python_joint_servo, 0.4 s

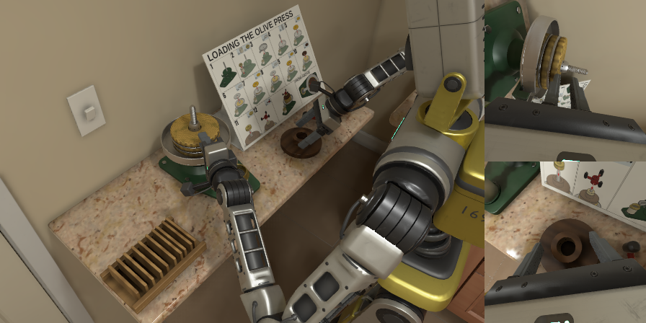R joints 56 71 -81 138 -143 52 48, 384 -166 44, 54 34 -77, 53 -85 0, 84. L joints 17 37 -26 119 -149 29 102, 524 112 157, 82 -56 -11, 8 -7 99, 19. Torso joints 467. Base. Camera 35 668 827, 39 -58 -71, -83 -55 -1
right.servo_j([0.983, 1.231, -1.419, 2.414, -2.498, 0.916, 0.832])
right.gripper.move(0.084)
left.servo_j([0.297, 0.652, -0.458, 2.086, -2.594, 0.510, 1.776])
left.gripper.move(0.019)
torso.move(0.467)
base.move(0.000, 0.000, 0.000)

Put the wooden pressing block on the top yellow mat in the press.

right.servo_j([0.954, 1.218, -1.429, 2.393, -2.539, 0.897, 0.841])
right.gripper.move(0.015)
left.servo_j([0.439, 0.829, -0.464, 2.200, -2.441, 0.666, 1.767])
